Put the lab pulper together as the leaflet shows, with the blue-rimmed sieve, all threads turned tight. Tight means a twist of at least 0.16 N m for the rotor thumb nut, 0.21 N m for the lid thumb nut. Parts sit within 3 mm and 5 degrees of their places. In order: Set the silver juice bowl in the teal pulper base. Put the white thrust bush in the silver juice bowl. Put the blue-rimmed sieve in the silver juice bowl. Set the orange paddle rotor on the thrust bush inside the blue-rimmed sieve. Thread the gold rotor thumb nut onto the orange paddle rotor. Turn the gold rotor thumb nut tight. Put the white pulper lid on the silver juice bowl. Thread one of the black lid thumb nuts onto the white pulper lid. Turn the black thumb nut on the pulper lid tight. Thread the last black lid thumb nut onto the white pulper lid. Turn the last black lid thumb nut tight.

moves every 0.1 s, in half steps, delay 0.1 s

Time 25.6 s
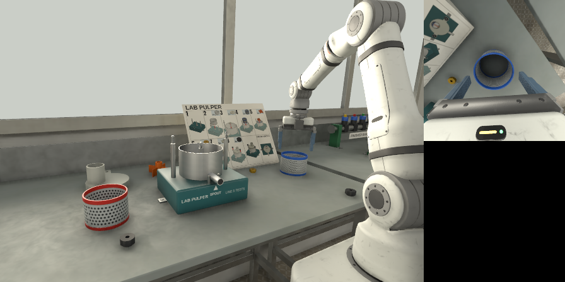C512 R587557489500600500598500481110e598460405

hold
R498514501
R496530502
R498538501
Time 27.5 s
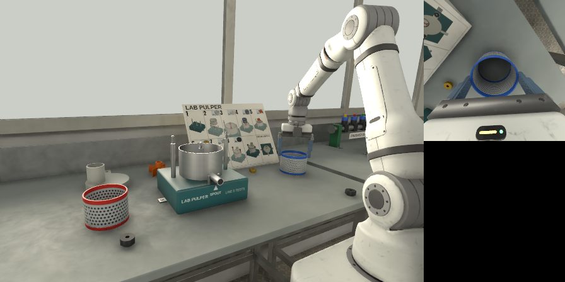C512 R586563489500600500598500481103e597461409

R476428484500496500500
R454418472500494500500
R436418461500492500500
R423420454500492500500
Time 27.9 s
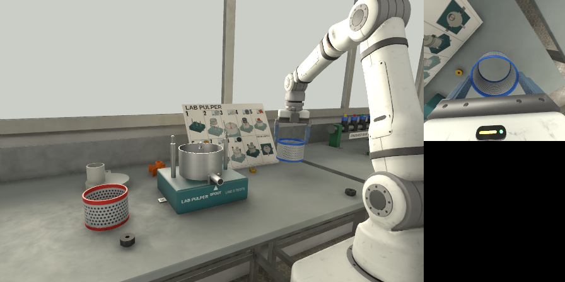C512 R579548484500600500599500484103e597458401

R417422450500490500500
R416424448500490500500
R416424448498490501500
R413424447498490501500
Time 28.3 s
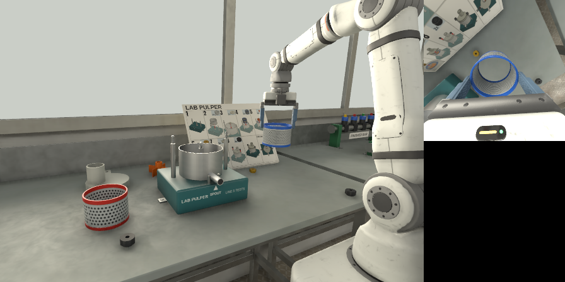C512 R562531473500600500600500492103e594455390

R413426447500490500500
R413426447500490500500
R411428446498490501500
R409434447499490503500
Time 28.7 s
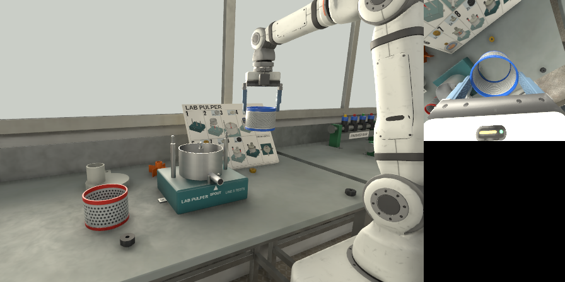C512 R543514461501600500600499499103e592454384

R408438445499490503500
R404444440498488501500
R399456440500488500500
R397474439500488500500
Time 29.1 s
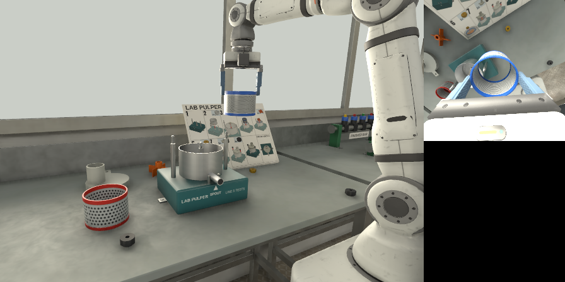C512 R523502448500600500600500508103e588454383

R399494438498488501500
R407522443498490501500
R421548450498492501500
R442570465499492503500
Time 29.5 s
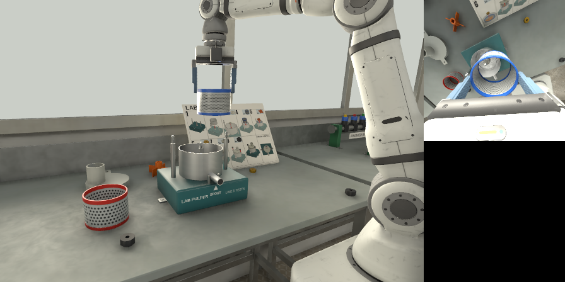C512 R502503435501600500599499516103e579456384

R463584479
R482590488500498500500
R491590493
R497588497
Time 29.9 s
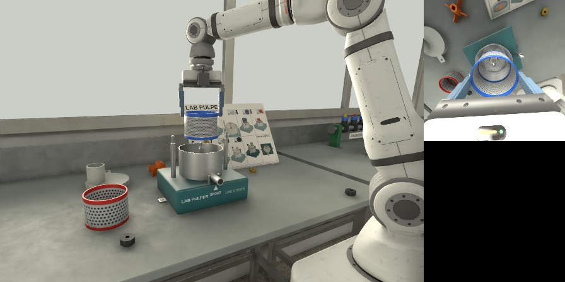C512 R495521431500600499598500519103e574458384

R500584500
R502572499
R502556499
R502534499
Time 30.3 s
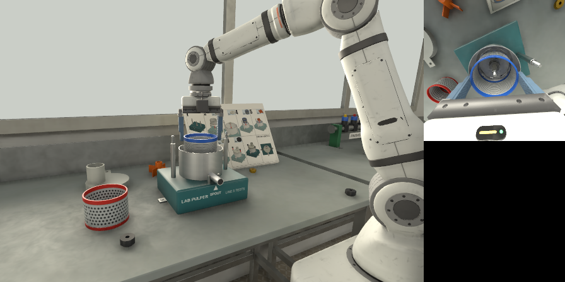C512 R495538431500600499598500519103e572458385

R500518500
hold
R500500500
hold
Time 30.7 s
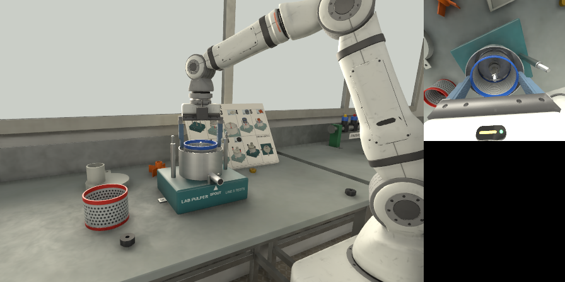C512 R495542431500600499598500519103e571459386

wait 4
R500506500
R500514500501498502500
R502516499
R502514499
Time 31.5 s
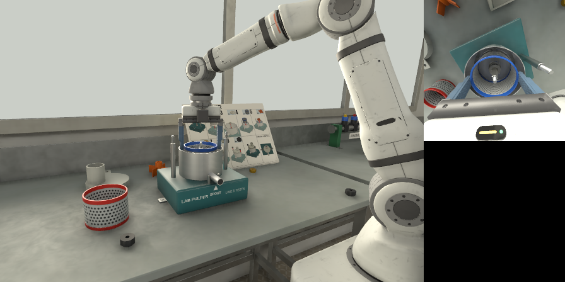C512 R495544431500600500598501520103e571459386

R500512500
R500510500
hold
hold
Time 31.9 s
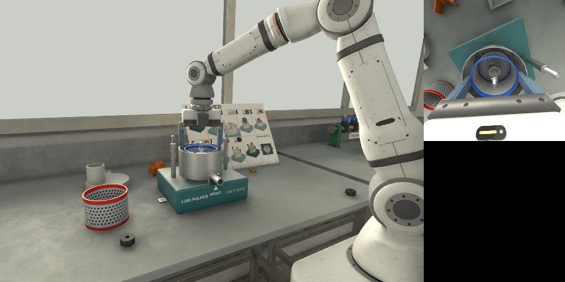C512 R495546431499600500598501520103e571459386

hold
R500500500500500500505
hold
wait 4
R500488500
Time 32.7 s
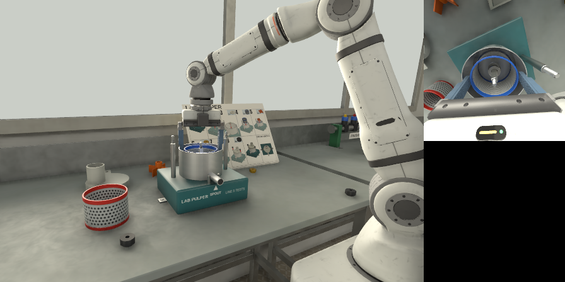C512 R495546431499600500598501520108e571459386

R499472503
R497450503
R489438511500498500500
R471446529501492502500
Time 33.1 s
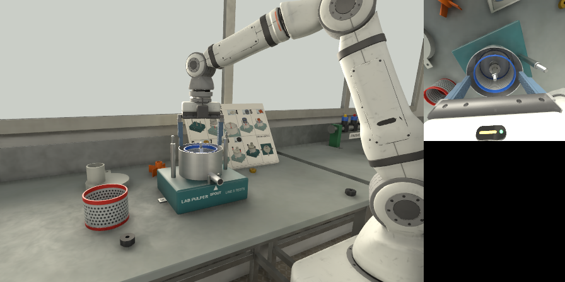C512 R494539431499600500598501520108e571459385

R452466550503486501500
R437494567503482501500
R429518575503480503500
R424534579503478503500
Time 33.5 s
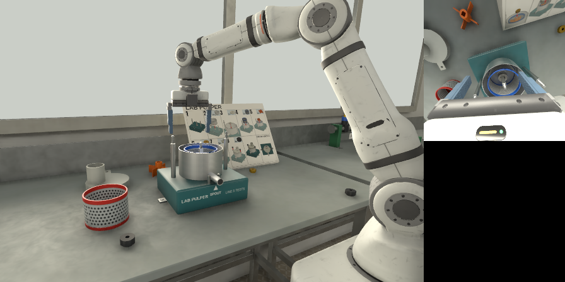C512 R483533443499600501595501531108e564463391

R423538580505478502500
R423540582505478502500
R423542582505478502500
R428548577505480502500
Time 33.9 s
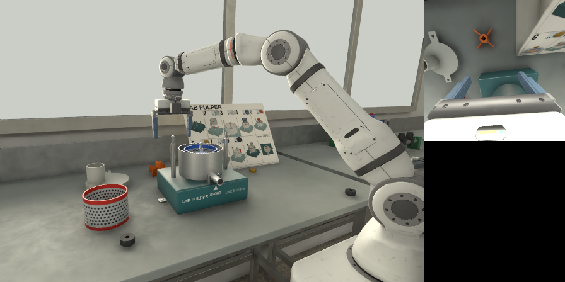C512 R466541460497600504589501546108e547478404

R433554569505482502500
R447564555505484502500
R462570539503488503500
R479564524503494501500
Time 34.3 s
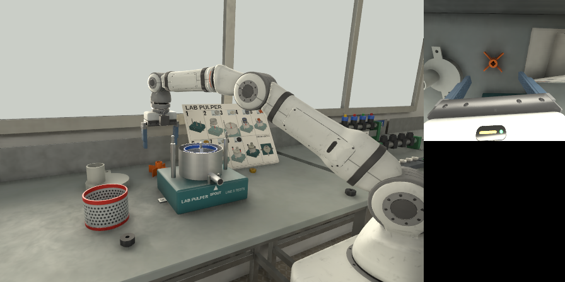C512 R453554473495600506582500557108e533500416

R490550513503498501500
R495532504
R498516501
hold
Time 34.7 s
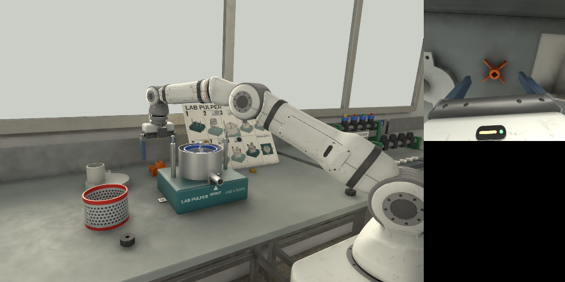C512 R451563476495600507581500559108e530507419

hold
hold
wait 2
R501516497500500500460
R501530497500500500460
